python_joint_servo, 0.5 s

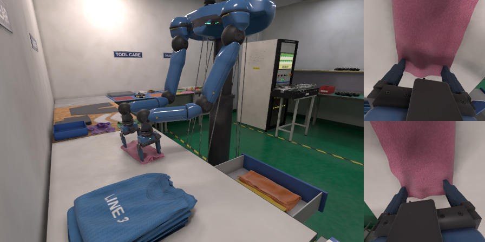R joints -2 12 79 1 -99 -88, 477 -197 810, -14 0 -99, 99 2 -14, 94. L joints -25 17 72 3 -94 -65, 473 22 808, -10 0 -100, -100 0 10, 94. Torso joints 746. Base. Camera 898 840 1278, -59 -75 -29, -78 62 -1
right.servo_j([-0.043, 0.205, 1.385, 0.009, -1.727, -1.544])
right.gripper.move(0.094)
left.servo_j([-0.436, 0.297, 1.252, 0.045, -1.638, -1.137])
left.gripper.move(0.094)
torso.move(0.746)
base.move(0.000, 0.000, 0.000)

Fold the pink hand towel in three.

right.servo_j([-0.045, 0.179, 1.417, 0.005, -1.715, -1.542])
left.servo_j([-0.445, 0.279, 1.278, 0.036, -1.636, -1.127])
